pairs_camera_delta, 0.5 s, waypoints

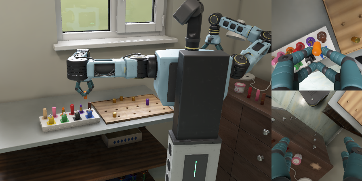R 446 -200 1732, -3 93 36, -88 -20 44, 112, tips 19 -66 131, 19 66 131, -19 66 131, -19 -66 131. L -287 17 1638, -3 93 36, 100 3 -1, 12, tips 19 14 129, 19 -14 130, -19 -5 126, -19 5 126. Base. Camera 1552, 3 -93 -36

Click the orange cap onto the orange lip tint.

R: position x=+0 y=+0 z=+0 ring ring_x=+0 ring_y=+0 ring_z=+0 | L: position x=-106 y=+31 z=-45 rotation rx=+0.1 ry=-4.7 rz=-1.3 grip=-12 thumb thumb_x=+0 thumb_y=-23 thumb_z=-12 index index_x=+0 index_y=+37 index_z=-24 middle middle_x=+0 middle_y=+24 middle_z=-18 ring ring_x=+0 ring_y=-25 ring_z=-17 | base forward=+0 left=+0 turn_left=+0.0
